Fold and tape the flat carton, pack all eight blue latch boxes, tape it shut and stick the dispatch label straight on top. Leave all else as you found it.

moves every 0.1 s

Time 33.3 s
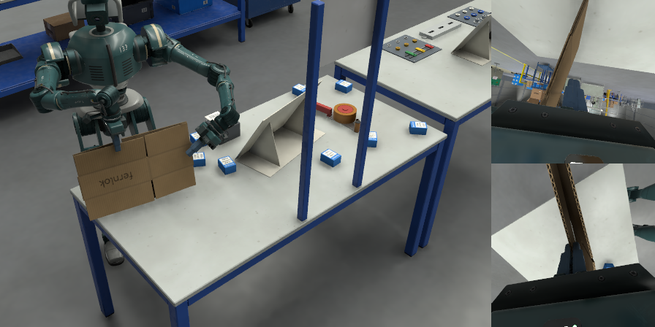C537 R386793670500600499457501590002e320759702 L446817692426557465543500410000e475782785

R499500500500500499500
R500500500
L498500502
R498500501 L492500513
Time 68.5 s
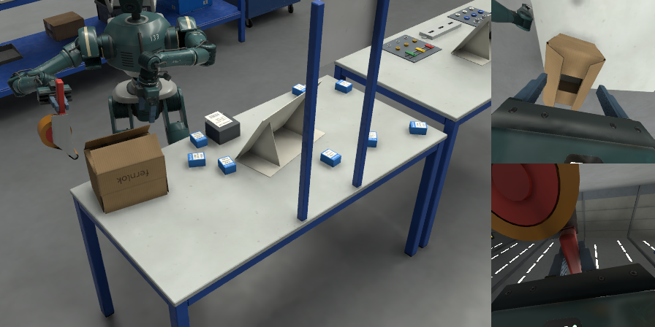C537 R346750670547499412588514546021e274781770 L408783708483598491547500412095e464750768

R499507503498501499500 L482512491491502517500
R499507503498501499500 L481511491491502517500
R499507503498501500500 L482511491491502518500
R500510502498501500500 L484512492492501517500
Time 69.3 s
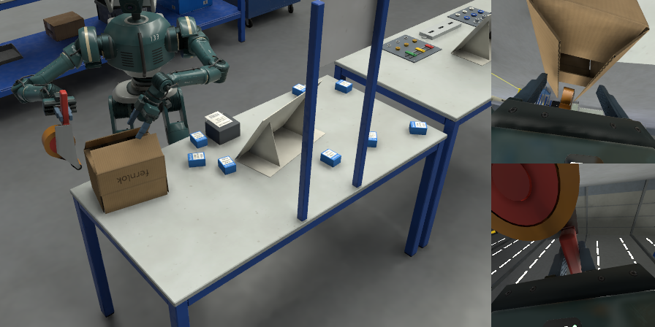C537 R347763672544495410589514543022e274792774 L396797702446580474543500410093e475770770

R507526503 L500526501
R505520503 L501523501
R504516502 L501522500501500500485
R504512502 L500521500
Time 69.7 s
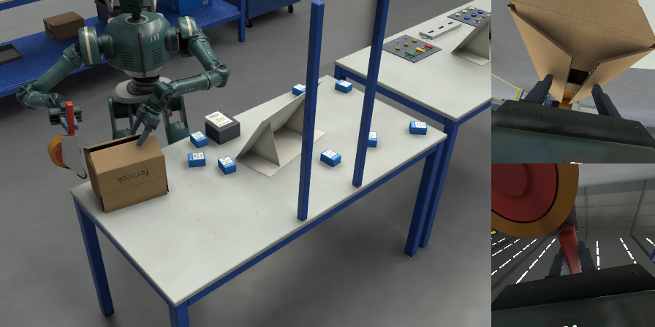C537 R349773673544494410589514543021e277799776 L396806702445580474543500410071e475775771

R506509502 L500520501
R507507503e503505501 L500518501
R508505504 L501518500
R510502505 L501514500
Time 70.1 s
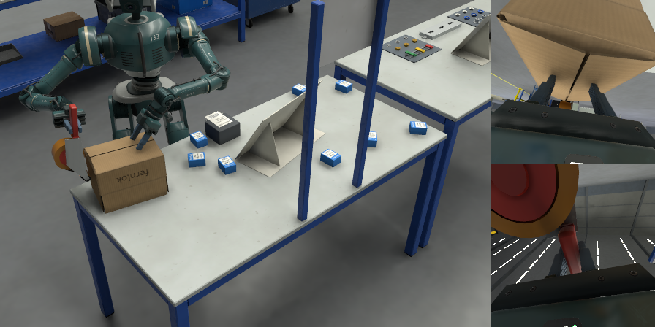C537 R352776675543494410589514542021e278802777 L396811702445579474543500410064e476778772

R512500505
R512499505
R512500505500499499500
R510500504
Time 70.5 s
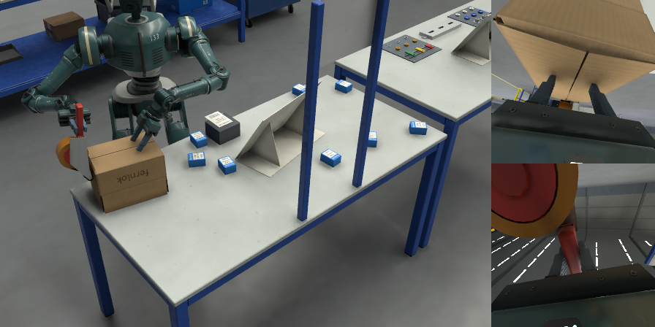C537 R356777677543495410589518541021e281804776 L396812702445579473543500410064e476778772

hold
hold
hold
R501499500
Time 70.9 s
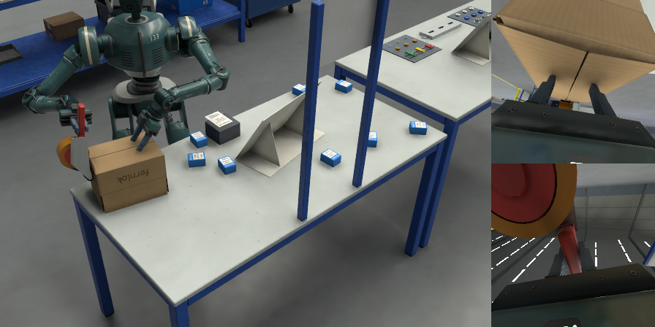C537 R356777677543494410589518542022e281804776 L396812702445579474543500410064e476778772

R498499499
R498499499
hold
hold
R505497502501499498500
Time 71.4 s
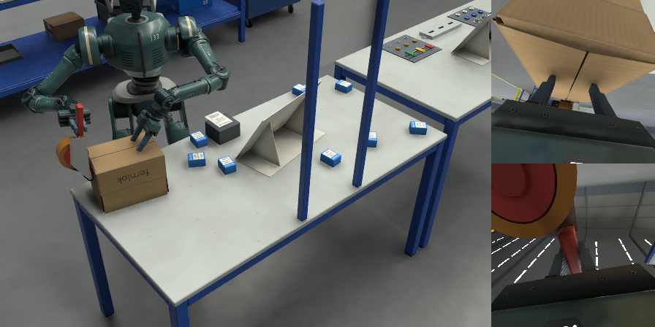C537 R355777677543494410589516542022e280804776 L396812702445579473543500410064e476778772

R508494503500499499500
R510490504500499500500
R511487505500499500500
R512487506499499501500
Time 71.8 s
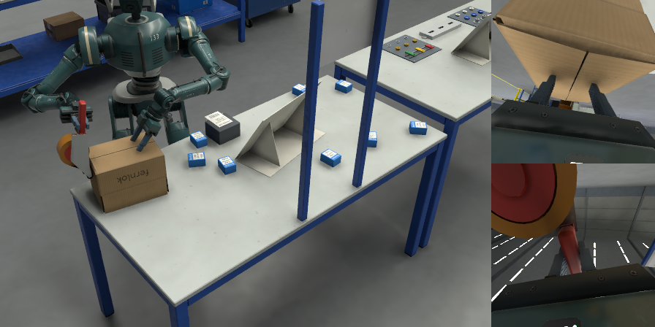C537 R358773678543495410589521541022e281802774 L396812702445579474543500410064e476778772

R514487506498499502500
R518488508497499505500
R523489511496499507500
R526492513495499509500
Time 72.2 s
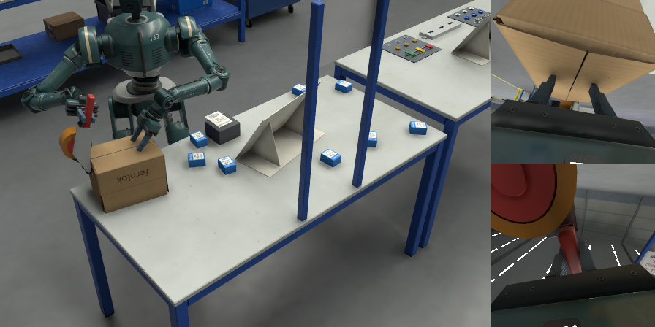C537 R364769681543495410585534539022e283801770 L396812702445579474543500410064e476778772

R527494513495498510500
R528497513495498511500
R528499513495498511500
R528500513495498510500
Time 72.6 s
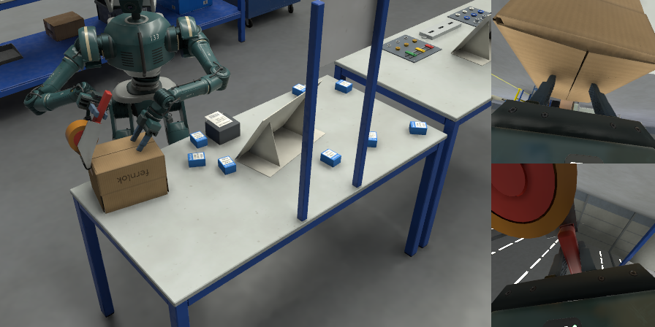C537 R375767686545495411576554535021e288800765 L396812702445579474543500410064e476778772

R528501513495499509500e514501489
R526504512496500507500
R527505513497499505500
R527507514499498503500
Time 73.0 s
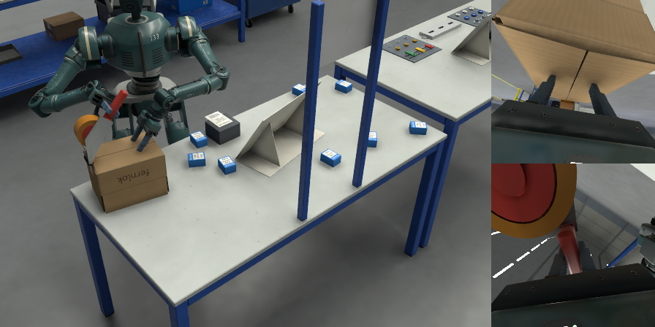C537 R385768690546495411567568530022e294801761 L396813702445580474543500410065e476778772

R526508513500499502500
R517507507
hold
hold
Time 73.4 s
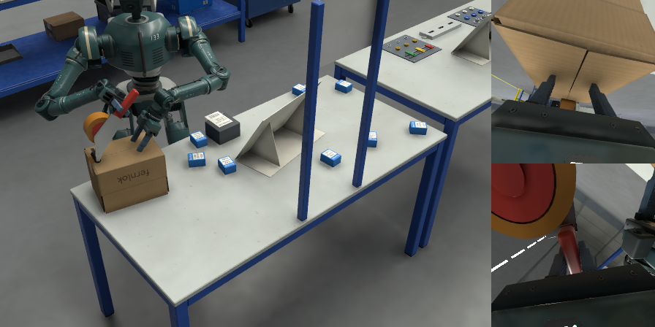C537 R392769694546495412564571529022e299803759 L396813702445579473543499410065e476778772

hold
Le500496499
Le502489499
Le502483498
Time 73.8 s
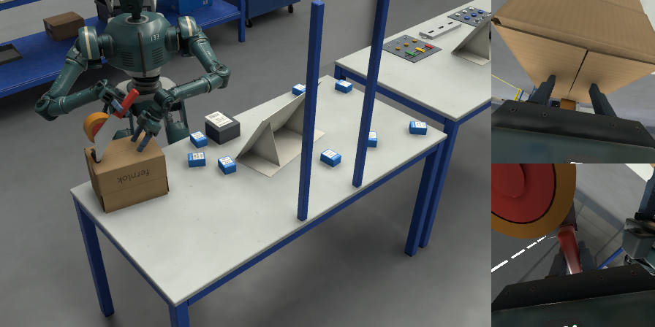C537 R392769694546495412564571530022e299803759 L396813702445579473543499410065e476776772

Le502479498
L501503501e503481500
L515491508e515482506
Re501502500 L531476515e529481515
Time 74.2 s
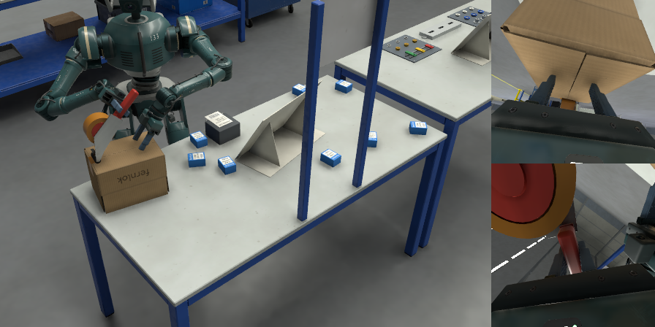C537 R392769694546495412564571530022e299803759 L400811704446580474543500410065e479768772

L537464517500500500500e534482520
L535459517500500501500e532482522
L528455514499500502500e525483519
R501503500 L522450511499501503500e518484515
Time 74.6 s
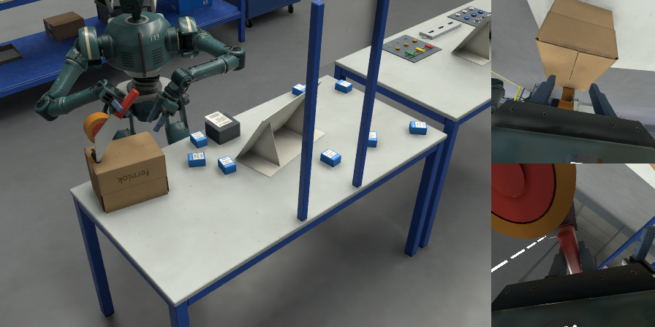C537 R392769694547495412564571530022e299803758 L413793710444578472544499410065e493761780

R508506503501500500500 L516447508498501504500e513482513
R518508508500500502500 L513445506498500505500e509482510
R524509511499500503500 L512444506498500506500e507483509
R525508511499500502500 L512444505498500506500e505483508
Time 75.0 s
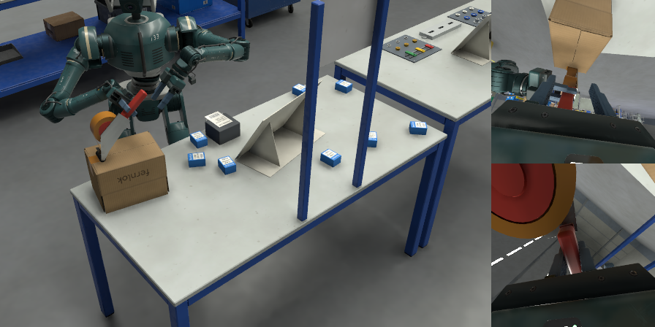C537 R399772698547495412560576527022e304805757 L419769713438573470543500410065e497753785

R524508512500499502500 L512446506498500505500e504484508
R524507512500499502500 L512445506497500505500e503483508
R525507512500500501500 L512444505497500506500e500482505
R525507512500500501500 L511447505498500506500e498483504
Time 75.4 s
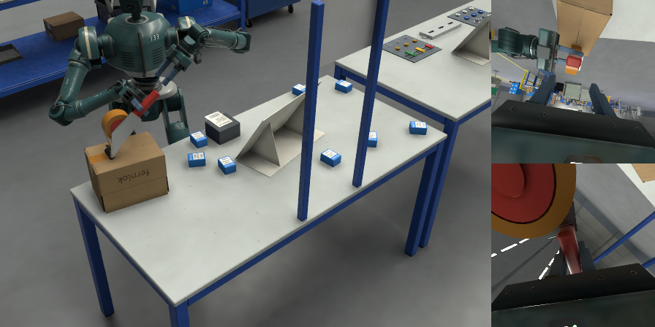C537 R410774703547496412555580525022e314807755 L424745715432566467543500410065e498746788

R524507511500500501500 L507465503
R524507511500500501500 L500489500
R524507511501500501500e523503499 L487514493502498496500
R524507512501499501500e522502499 L474531486505495492500
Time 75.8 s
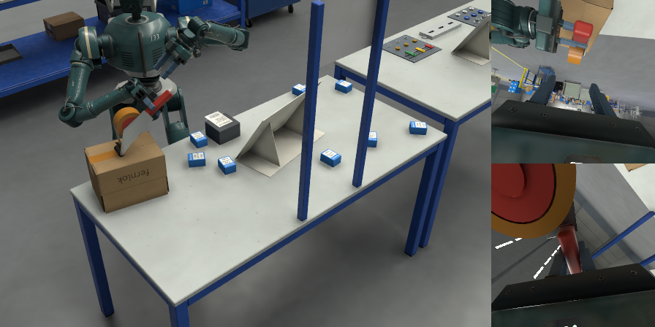C537 R420776707547496412551583524022e323809754 L422744714434568467545501411065e496743788

R524507512500499500500e523504501 L466539483507494490500
R524507511500500500500e524505502 L465540482507494489500
R525507511501500501500 L467540483507494489500
R524507512501500501500 L467540483507493489500
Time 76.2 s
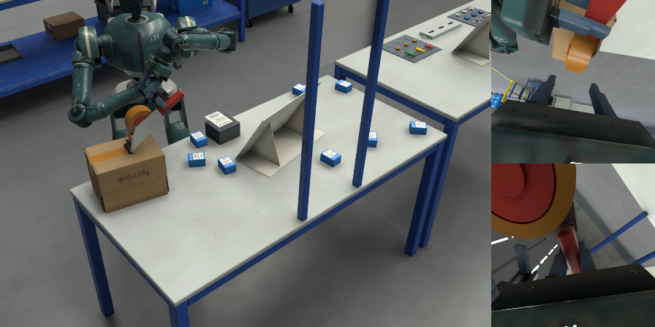C537 R430778712547497412546586522022e333809753 L407761707449581470553502415065e484741779

R523507512500500500500 L467540483507493489500
R524507512500499500500 L466538484507494489500
R524508511500500501500 L467538484506494490500
R524508511500500501500 L468540484506494490500e449505485
